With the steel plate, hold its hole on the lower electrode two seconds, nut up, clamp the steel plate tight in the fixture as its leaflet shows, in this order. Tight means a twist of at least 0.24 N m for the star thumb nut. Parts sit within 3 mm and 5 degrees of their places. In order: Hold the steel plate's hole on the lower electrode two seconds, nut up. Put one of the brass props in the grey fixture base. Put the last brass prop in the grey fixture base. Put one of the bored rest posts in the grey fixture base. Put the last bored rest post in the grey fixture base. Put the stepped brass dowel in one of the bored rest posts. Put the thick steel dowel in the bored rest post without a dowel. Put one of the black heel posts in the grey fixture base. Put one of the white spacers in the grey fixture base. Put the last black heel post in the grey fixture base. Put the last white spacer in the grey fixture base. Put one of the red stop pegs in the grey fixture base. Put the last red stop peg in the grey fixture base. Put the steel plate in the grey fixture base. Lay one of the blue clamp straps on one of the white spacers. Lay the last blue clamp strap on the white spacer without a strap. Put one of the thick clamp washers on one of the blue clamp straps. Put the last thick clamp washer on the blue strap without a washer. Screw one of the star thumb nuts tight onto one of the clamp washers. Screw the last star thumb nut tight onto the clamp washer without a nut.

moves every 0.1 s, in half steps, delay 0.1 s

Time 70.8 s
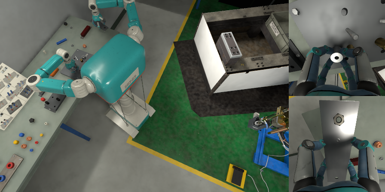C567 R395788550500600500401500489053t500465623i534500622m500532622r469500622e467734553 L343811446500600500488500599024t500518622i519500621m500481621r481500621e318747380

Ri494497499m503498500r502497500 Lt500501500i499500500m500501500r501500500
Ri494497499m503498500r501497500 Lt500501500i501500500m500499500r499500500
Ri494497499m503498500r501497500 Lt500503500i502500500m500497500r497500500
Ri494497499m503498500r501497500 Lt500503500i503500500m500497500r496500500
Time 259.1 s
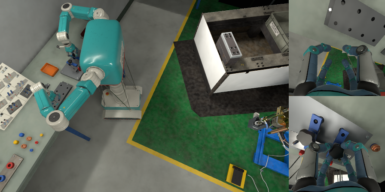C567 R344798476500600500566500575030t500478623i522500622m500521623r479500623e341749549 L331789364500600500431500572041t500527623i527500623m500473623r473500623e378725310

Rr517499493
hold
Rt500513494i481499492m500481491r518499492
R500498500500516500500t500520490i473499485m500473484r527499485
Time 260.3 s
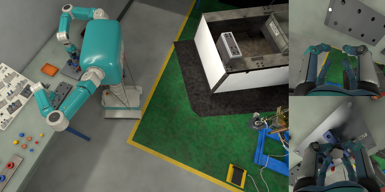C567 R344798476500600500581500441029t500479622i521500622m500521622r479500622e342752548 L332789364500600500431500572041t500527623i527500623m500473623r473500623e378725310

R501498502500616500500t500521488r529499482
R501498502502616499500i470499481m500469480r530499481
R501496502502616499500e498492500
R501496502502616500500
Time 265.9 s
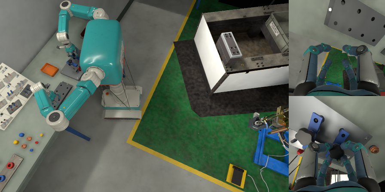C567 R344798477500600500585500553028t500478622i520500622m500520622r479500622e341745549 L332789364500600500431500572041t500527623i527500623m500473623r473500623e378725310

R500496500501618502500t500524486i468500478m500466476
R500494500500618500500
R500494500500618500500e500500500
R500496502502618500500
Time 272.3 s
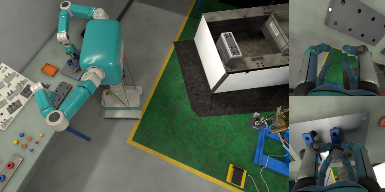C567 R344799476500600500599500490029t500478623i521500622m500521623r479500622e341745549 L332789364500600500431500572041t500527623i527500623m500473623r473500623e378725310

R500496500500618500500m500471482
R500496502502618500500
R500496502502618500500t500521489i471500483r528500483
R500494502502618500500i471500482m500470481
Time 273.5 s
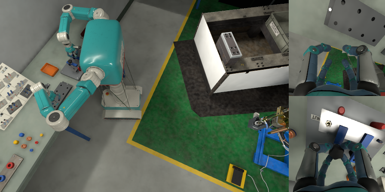C567 R344799476499600500410499456029t500479622i521500622m500520622r479500622e342752548 L331789364500600500431500572041t500527623i527500623m500473623r473500623e378725310

R502494500500618498500
R502496500500620500500
R502494500500618500500t500520489i472500483m500472483r527500484
R502494500500618500500t500515493i480500490m500479489r520500490
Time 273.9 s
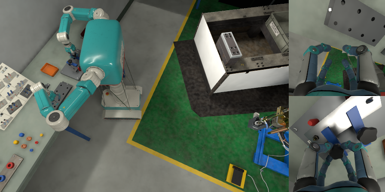C567 R344799477500600500415500552029t500478622i521500622m500520622r479500622e343755548 L331789364500600500431500572041t500527623i527500623m500473623r473500623e378725310

R502494500502616500500t500513494i482500491m500481491r518500492
R502494500502594500500t500506498i491500497m500491497r509500497
R502496500500562500500t500500499i499500500m500499500r501500500
R502496500500518500500t500499500i501500500m500501500r499500500
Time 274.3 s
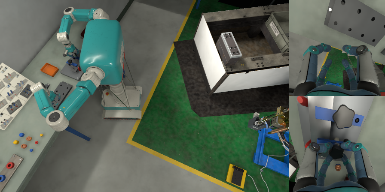C567 R344799477500600500459500591032t500477623i522500623m500522623r477500623e343758548 L331789364500600500431500572041t500527623i527500623m500473623r473500623e378725310

R502496500500474500500t500498499i502500499m500503499r498500499
R502496499500432500500t500497499i503500499m500504499r497500499
R502496500498402500500t500495500i506500500m500507500r494500500
R502496500498386500500i506500501
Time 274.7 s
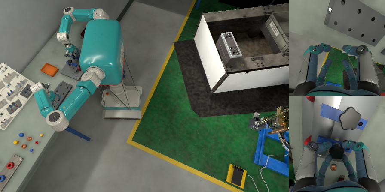C567 R344799477500600500416500555041t500473622i527500623m500527623r473500622e343756548 L331789364500600500431500572041t500527623i527500623m500473623r473500623e378725310

R502498500500382500500
R502498500500382500500i502500500
R500496500498382500500
R500496500498382500500
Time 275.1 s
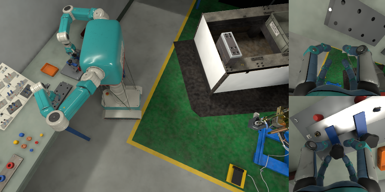C567 R344799477500600500405500468045t500471623i530500623m500529623r471500623e342753548 L331789364500600500431500572041t500527623i527500623m500473623r473500623e378725310

R502496500500382502500t500499500
R502496500500382502500
R502496500500382500500
R502498500500382500500
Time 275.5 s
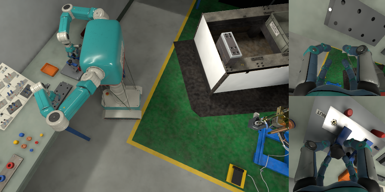C567 R344799477500600500466500406046t500470623i530500623m500529623r471500623e342750549 L331789364500600500431500572041t500527623i527500623m500473623r473500623e378725310

R502496499500382500500
R502496499500382500500
R500496500498382500500
R500496502498382500500
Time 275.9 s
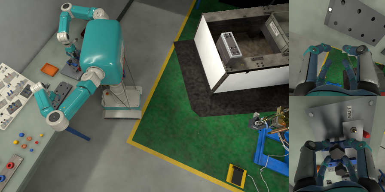C567 R344799477500600500552500415046t500470623i530500623m500529623r471500623e341748549 L331789364500600500431500572041t500527623i527500623m500473623r473500623e378725310

R502496500500382500500
R502498499500382500500
R502498499500382500500
R502496500500384500500
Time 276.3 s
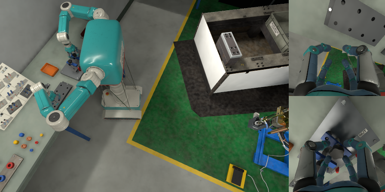C567 R344799476500600500597500476046t500470623i530500623m500529623r471500623e341746549 L331789364500600500431500572041t500527623i527500623m500473623r473500623e378725310

R502496500498384500500
R502496500498382500500
R502496500498382500500
R502496500498382500500
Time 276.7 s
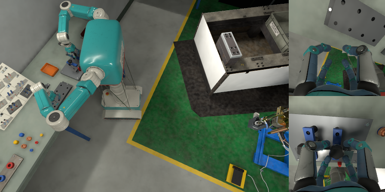C567 R344799477500600500579500561046t500470623i530500623m500529623r471500623e341744549 L331789364500600500431500572041t500527623i527500623m500473623r473500623e378725310

R500496500500384502500t500501500i499500500m500499500r501500500
R500496500500406502500t500509500i491500500m500491500r509500500
R502498500498438500500t500505499i493500498m500492498r507500498
R502498500498468500500t500501500i499500500m500499500r500500501
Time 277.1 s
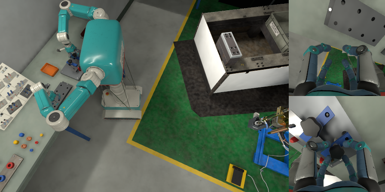C567 R344799477500600500519500598034t500476623i524500622m500523622r476500622e341743549 L331789364500600500431500572041t500527623i527500623m500473623r473500623e378725310

R502496500500488500500t500504500i496500500m500496500r504500500
Rt500503501i498500501m500497501r498500501
Rt500504500i496500500
R502498500500502500500t500506498i492500497m500492497r509500497
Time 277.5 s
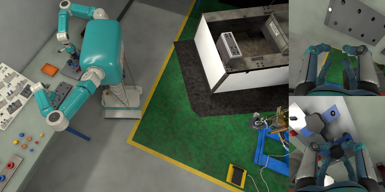C567 R344799477500600500516500599032t500477624i523500623m500522623r475500623e341743549 L331789364500600500431500572041t500527623i527500623m500473623r473500623e378725310

R502498500500518500500t500516492i478500489m500477488r524500489
R502498500500538500500t500519490i474500486m500474485r527500486
R502496500500568500500t500518491i476500487m500476487r524500488
R502496500502600500500t500517491r523500488
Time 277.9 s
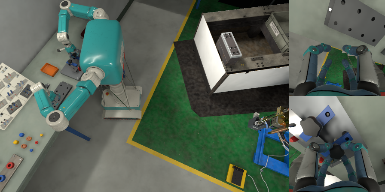C567 R344799477500600500544500590029t500478623i521500622m500521622r479500622e341744549 L331789364500600500431500572041t500527623i527500623m500473623r473500623e378725310

R500496500502614500500m500476487e499500496
R500496500502618500500m500476486
R500496500500618500500t500517491i476500487m500475486r524500487
R500496500500618500500t500519490i474500485m500473484r526500485
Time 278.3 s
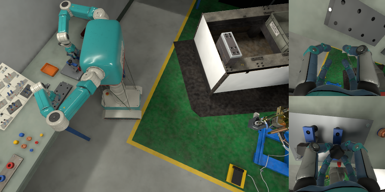C567 R344799476500600499599500512029t500479622i521500622m500521622r479500622e341745549 L332789364500600500431500572041t500527623i527500623m500473623r473500623e378725310

R500496500502618500500t500521488i472500482m500471481r528500483
R500496500502620500500t500522488i470500481m500469480r530500482
R500496500502620500500
R500496502502618500500t500522487i470500480m500469479r530500481
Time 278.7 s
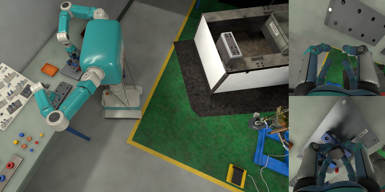C567 R344799476500600500578500438029t500479622i521500622m500521622r479500622e341747549 L332789364500600500431500572041t500527623i527500623m500473623r473500623e378725310

R500496502502618500500
R500496502500618500500
R501496502500618500500
R501496502502618500500t500523487i469500480m501468479r531500481
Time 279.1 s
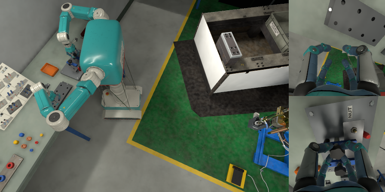C567 R344799476500600499500499400028t500479622i521500622m500521622r479500622e342749549 L332789364500600500431500572041t500527623i527500623m500473623r473500623e378725310

R501496502502618499500i469500479m501468478
R501496502500618500500m501468478
R501496502500618500500m501468479
R501496502500618498500
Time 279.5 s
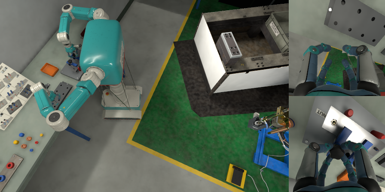C567 R344799476499600500422499437028t500479622i521500622m500520622r479500622e342752549 L331789364500600500431500572041t500527623i527500623m500473623r473500623e378725310

R502496500502618499500
R502496500502618500500
R502496500500620500500
R502494500500618500500
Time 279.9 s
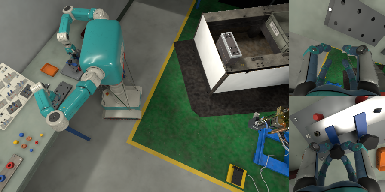C567 R344799477500600500406500533028t500479622i521500622m500520622r479500622e342755548 L331789364500600500431500572041t500527623i527500623m500473623r473500623e378725310

R502494500500618500500i469500480m501468479r530500481
R502496500500616500500t500521489i471500483m501471482r528500484
R502496500500594500500t500510496i486500494m501486494r514500495
R502494500500562500500t500499500i500500501m500500501r500500501
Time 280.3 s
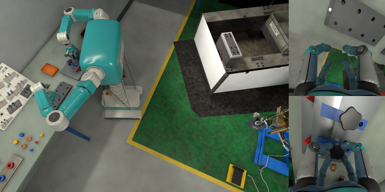C567 R344799477500600500450500586029t500478623i521500622m500521622r479500622e343759548 L331789364500600500431500572041t500527623i527500623m500473623r473500623e378725310

R502496500500518500500t500498500i502500500m500502500r499500500
R502496500500474500500t500498499i503500499m500503499r498500499
R502496500500432500500t500497499i503500499m500503499r497500499
R502498500500402500500t500495500i505500500m500506500r495500500
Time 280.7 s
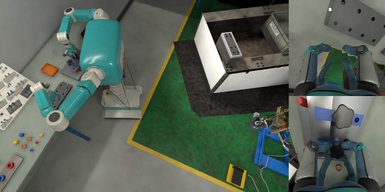C567 R344799477500600500430500571036t500475622i525500622m500524622r475500622e343758548 L331789364500600500431500572041t500527623i527500623m500473623r473500623e378725310

R502498500500386500500i505500501r495500501
R502496500498382500500t500497501m500504501
R502496499498382500500
R500496500500384500500e496478501
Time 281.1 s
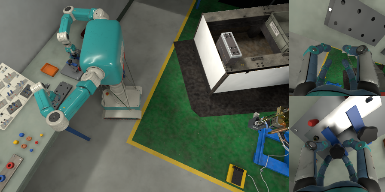C567 R344799477500600500400500491045t500471623i529500623m500529623r471500623e342755548 L331789364500600500431500572041t500527623i527500623m500473623r473500623e378725310

R500496500500382500500m500501500r499500500
R502496500498382500500
R502498500498382500500
R502498500500382500500
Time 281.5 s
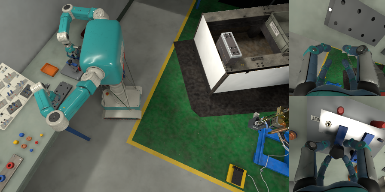C567 R344799477500600500445500416046t500471623i529500623m500529623r471500623e342751549 L331789364500600500431500572041t500527623i527500623m500473623r473500623e378725310

R502496500500382502500
R500496498498382500500
R502496500500382500500
R502496500500382500500
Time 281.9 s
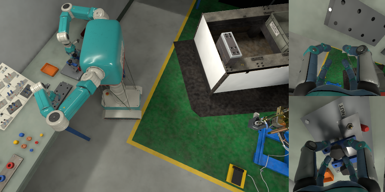C567 R344799477500600500531500405046t500471623i529500623m500530623r471500623e341749549 L331789364500600500431500572041t500527623i527500623m500473623r473500623e378725310

R500496500498382500500
R500496500498382500500
R502496500500382502500
R502498500500382502500
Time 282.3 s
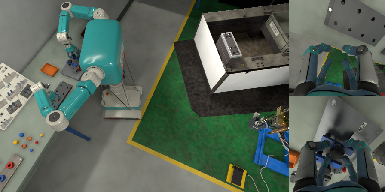C567 R344799477500600500594500465046t500471623i529500623m500530623r471500623e341746549 L331789364500600500431500572041t500527623i527500623m500473623r473500623e378725310

R502496500500382500500
R502496500498382500500
R502496499498382500500
R502498500500382500500
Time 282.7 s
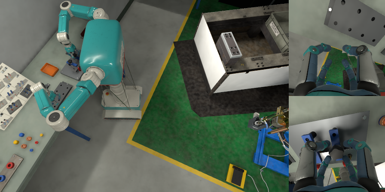C567 R344799477500600500586500551046t500471623i529500623m500530623r471500623e341744549 L331789364500600500431500572041t500527623i527500623m500473623r473500623e378725310

R502498500500382500500
R502496500498384500500t500502500i498500500m500498500r502500500
R500496500498408500500t500510500i490500500m500490500r510500500
R500496500500438500500t500505499i492500498m500492498r508500498
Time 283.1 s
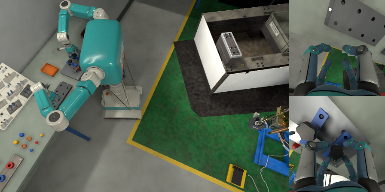C567 R344799477500600500532500595041t500474623i527500623m500527623r473500623e341743549 L331789364500600500431500572041t500527623i527500623m500473623r473500623e378725310

R502496500500466500500t500501500i499500500m500499500r501500500
Rt500500499i495500500m500495500r501500500
R502496500t500510496i487500495m500488495r513500495
Rt500522490i471500484m500471484r530500484
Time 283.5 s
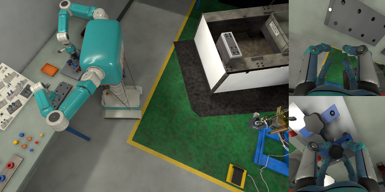C567 R344799477500600500517500599030t500477622i521500623m500521622r478500623e341743549 L331789364500600500431500572041t500527623i527500623m500473623r473500623e378725310

Rt500523488i469500480m500470481r532500480
R502496500500516502500
R502496500500538502500r530500481
R502496500500568500500
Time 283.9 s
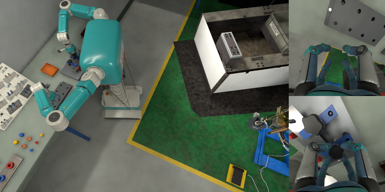C567 R344799477500600500531500595029t500478622i521500622m500520622r479500622e341743549 L331789364500600500431500572041t500527623i527500623m500473623r473500623e378725310

R502496500502598500500
R500496500502612500500
R500496500500616500500e500500500
R500496500500618500500t500522488i469500480m500470481r531500481
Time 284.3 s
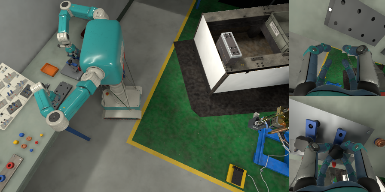C567 R344799477500600500594500534029t500478622i521500622m500520622r479500622e341744549 L332789364500600500431500572041t500527623i527500623m500473623r473500623e378725310

R500494500502618500500t500525485i466500476m500467477r534500476
R500496500502616500500t500528482i463500471m500464472r537500472
R500496500500616500500t500529480i461500468m500462469r539500469
R500494500500618500500t500529481m500462470
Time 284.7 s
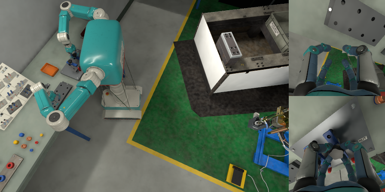C567 R344799476500600499586500449028t500479622i520500622m500520622r479500622e341746549 L332789364500600500431500572041t500527623i527500623m500473623r473500623e378725310

R500494500502618500500t500528482i462500470m500463471r538500471
R500494500502618500500t500527483i463500472m500464473r537500473
R500494502500618500500t500529481i461500469m500462470r539500470
R501494502500606500500
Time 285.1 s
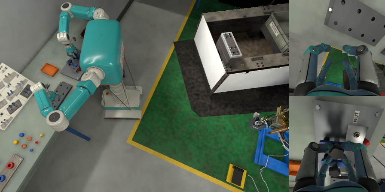C567 R344799476500600500515500401028t500479622i520500622m500520622r479500622e341748549 L331789364500600500431500572041t500527623i527500623m500473623r473500623e378725310

R501494502500596500500
R501494502500588498500
R501494502502586499500
R501494502502586500500
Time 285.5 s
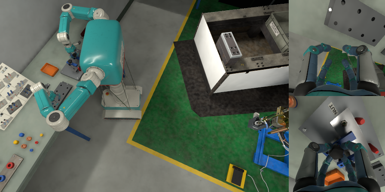C567 R344799476500600500457500410028t500479622i520500622m500520622r479500622e342750548 L331789364500600500431500572041t500527623i527500623m500473623r473500623e378725310

R501494502500586500500
R501494502500586500500
R501494502500586500500
R502494500500586500500
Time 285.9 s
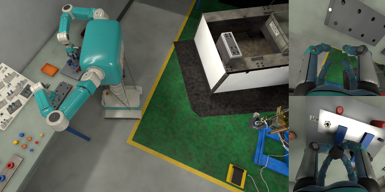C567 R344799476499600500411499454028t500479622i520500622m500520622r479500622e342752549 L331789364500600500431500572041t500527623i527500623m500473623r473500623e378725310

R502494500500586498500
R502494500500586498500
R502494500502586500500
R502494500500572500500
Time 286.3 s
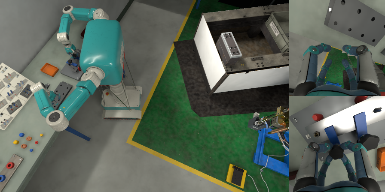C567 R344799476500600500401500516028t500479622i520500622m500520622r479500622e342755548 L331789364500600500431500572041t500527623i527500623m500473623r473500623e378725310

R502494500500548500500
R502494500500534500500
R502498500500486500500
hold
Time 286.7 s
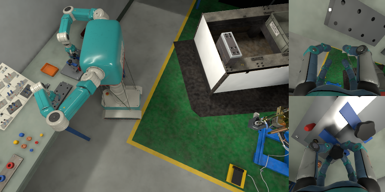C567 R344800476500600500405500532028t500479622i520500622m500520622r479500622e342755548 L331789364500600500431500572041t500527623i527500623m500473623r473500623e378725310

hold
hold
hold
Rt500516492i477501487m501478488r523501488
Rt500501500i499500500m500499500r501500500
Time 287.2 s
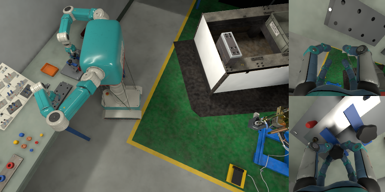C567 R344799476500600500404500529032t500477622i522500623m500522622r477500623e342755548 L331789364500600500431500572041t500527623i527500623m500473623r473500623e378725310

Rt500499500i501500500m500501500r499500500
Rt500498500i502500500m500502500r498500500
R502498500t500497500i503500500m500503500r497500500
Rt500495500i506500500m500506500r495500500
Rt500494500i507500500m500507500r494500500
Rt500496500i505500500m500505500
